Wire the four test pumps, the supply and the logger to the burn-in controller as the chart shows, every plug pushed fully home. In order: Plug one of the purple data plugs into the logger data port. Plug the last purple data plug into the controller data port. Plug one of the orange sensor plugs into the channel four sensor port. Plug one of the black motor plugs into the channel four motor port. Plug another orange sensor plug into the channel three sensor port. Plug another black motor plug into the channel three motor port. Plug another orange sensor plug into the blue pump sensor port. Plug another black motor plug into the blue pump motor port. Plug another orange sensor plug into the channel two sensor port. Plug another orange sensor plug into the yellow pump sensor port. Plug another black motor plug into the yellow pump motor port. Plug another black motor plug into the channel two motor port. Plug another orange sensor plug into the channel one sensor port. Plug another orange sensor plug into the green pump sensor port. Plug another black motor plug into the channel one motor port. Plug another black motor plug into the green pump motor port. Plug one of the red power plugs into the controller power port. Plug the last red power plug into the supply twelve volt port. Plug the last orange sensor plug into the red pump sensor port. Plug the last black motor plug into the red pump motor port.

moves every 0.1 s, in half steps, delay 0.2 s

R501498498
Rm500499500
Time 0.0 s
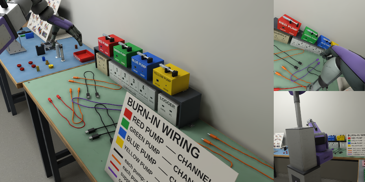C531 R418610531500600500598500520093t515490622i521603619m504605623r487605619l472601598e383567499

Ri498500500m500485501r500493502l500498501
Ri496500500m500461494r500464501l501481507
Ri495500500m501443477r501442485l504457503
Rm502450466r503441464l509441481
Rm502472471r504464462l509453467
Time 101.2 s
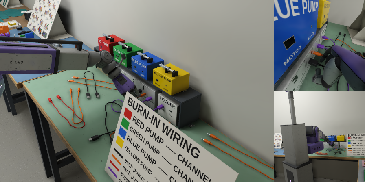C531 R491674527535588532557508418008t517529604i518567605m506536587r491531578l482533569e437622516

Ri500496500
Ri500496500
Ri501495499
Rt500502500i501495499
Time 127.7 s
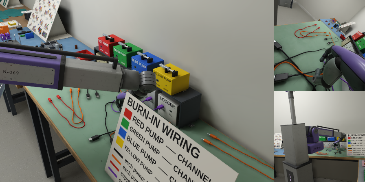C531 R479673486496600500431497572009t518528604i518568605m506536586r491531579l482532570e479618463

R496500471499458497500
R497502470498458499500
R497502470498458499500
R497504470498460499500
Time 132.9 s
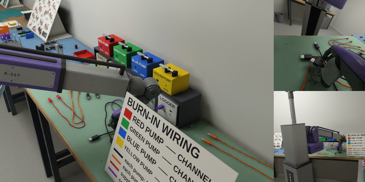C531 R476682466494597475403501526000t519534604i519559603m507532570r492528565l483531556e483628471

R493482514506540492500i502489494l500500501
R494484517505540494500t500509494i501490494
R496486518503542493500
R493488519503542495500i502490495
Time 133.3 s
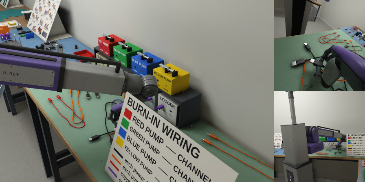C531 R475678470493598482414504551000t518534605i519560604m507532570r492528564l483531555e481622464

R493490519503542495500
R494492522503542495500r500501499
R496492522502542496500
R496492522502540496500
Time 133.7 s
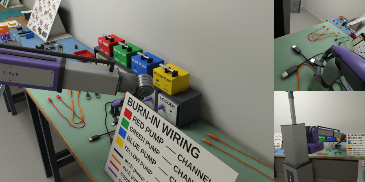C531 R474676474492599485433506574000t518534605i519560604m507532569r492528564l483531555e476619460

R497492525501540498500
R498492528501542498500
R499492530501542498500
R499494530501542498500t501510494i502489494
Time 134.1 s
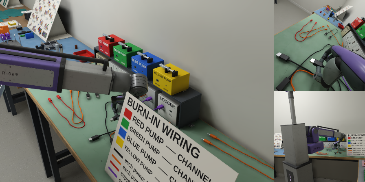C531 R473674479490599488456506590000t518534605i519560604m507532569r492529564l483531556e470617458

R499494530502542501500t501509494i502490494
R500496533504542502500
R502496534504540502500
R501496536504540502500t500510494i502489494
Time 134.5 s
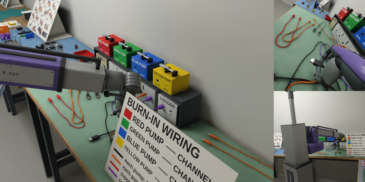C531 R473673486487599492484506599000t518534604i519560604m507532569r492529564l483531556e465616459

R501494536505542503500t500509494i502490494
R502494537505542503500
R504496537505542503500t500510494
R503496539505540503500i502490495
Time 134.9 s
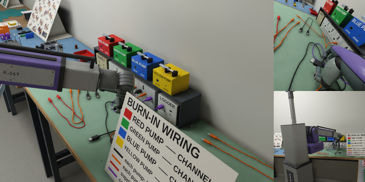C531 R474673494483599499513504599000t518534604i519560604m507532569r492529564l483531556e459616461

R502494538505542503500t501511493i503489493
R502494538505542503500t501509494i502490494
R502492537506542501500t501511493i500488493
R502492537506540501500t502514492i500487492
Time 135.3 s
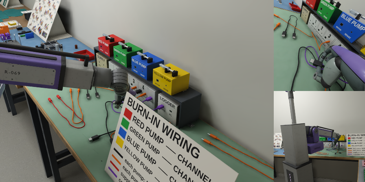C531 R475672503481598508544501590000t518534604i522560604m507532570r492529564l483531556e452616466

R503492535505540503500t501515490i503486491
R502492534505542503500t502517489i504484490
R502490534504542502500t502519487i504482488
R502490534504542502500t502520486i504482487
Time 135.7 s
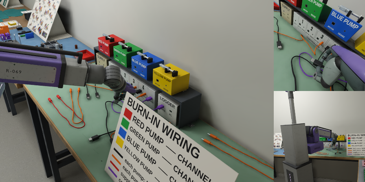C531 R475671510483597515564500577000t519535604i519559604m507532569r492529564l483531556e447616470

R502490532505542504500
R501490529505542504500
R500490529505540504500
R499492526505542503500
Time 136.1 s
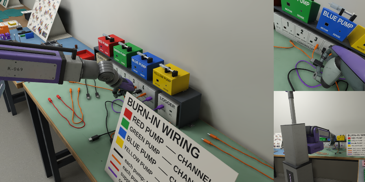C531 R476669518486596523585500552000t519535604i519559604m507532569r492529564l483531556e439614479

R497494525505542503500
R497494525505542503500
R496494522505542503500
R497496521505542503500
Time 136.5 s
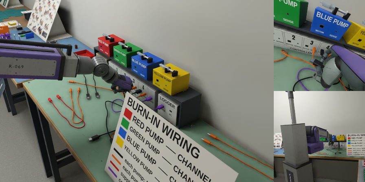C531 R476668523490595529596501529000t519535605i519559604m507532569r492529564l483531556e435614484

R493498519505542503500
R493500519505542503500
R492502516505542503500
R491502514505542503500
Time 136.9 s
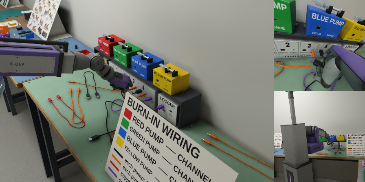C531 R475667528498594534600502498000t519535605i519559604m507532569r492529564l483531556e428614494

R489504513506542501500
R489506513504542500500
R489508513504544500500
R489508513506542501500t501518487i503484489
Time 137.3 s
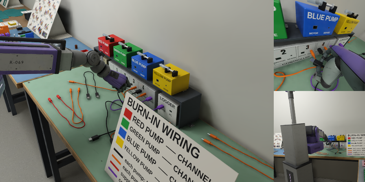C531 R474668531507593536596504473000t519535605i519559604m507532569r492529564l483531556e425615500

R489510513507542499500t502520486i504482488
R489512513505542498500
R491512514505542498500t502516489i503486491r500500499
R495512515504542500500t501513491i502489494
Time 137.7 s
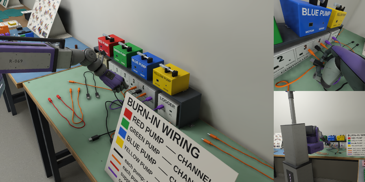C531 R472670533518591536585505447000t519535605i519559604m507532569r492529564l483531556e421617509

R500512518504540497500t501510493i502492496
R506512520504538497500i502490495
R516510523503528499500i502490495
R523508522502520501500t500509494
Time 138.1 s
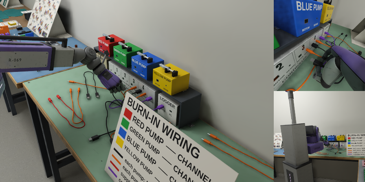C531 R472673537529590532567505426000t519535604i519560605m507532569r492529564l483531556e420620519

R517502515
R506500505500504500500
hold
hold
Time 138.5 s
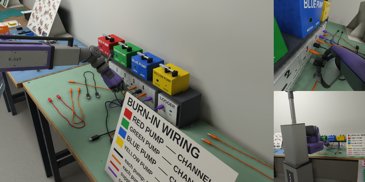C531 R476675540533590530557506418000t518535604i519560605m507532569r492529564l483531556e425622528

hold
R512498508500496500500
R524498516501494498500
R525500517
R517500510
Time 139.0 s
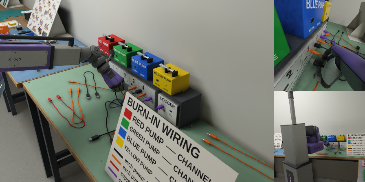C531 R477675542532590530558506419000t518535604i519560605m507532569r492529564l483531556e425622529

R509498504502502501500
R504498502505504504500
R503500499505504504500
Rt501511493i503487492
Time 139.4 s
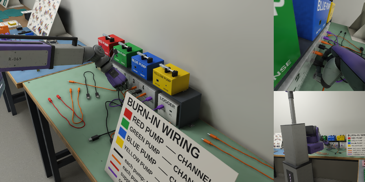C531 R480675544532589531559507419000t518535604i519560605m507532569r492529564l483531556e429623531

Rt501513492i503486491
Rt501515491i503484490
Rt502517489i504483488
R500498500
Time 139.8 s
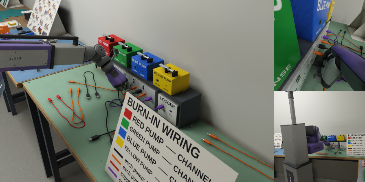C531 R480675544531589532557509418000t518535604i519560604m507532569r492529564l483531556e430622531

R500496500497498496500t501515491i502485490
R502496501497496496500t501510494i502489494
R502494501t501509495i502490495
R502494501t501510494
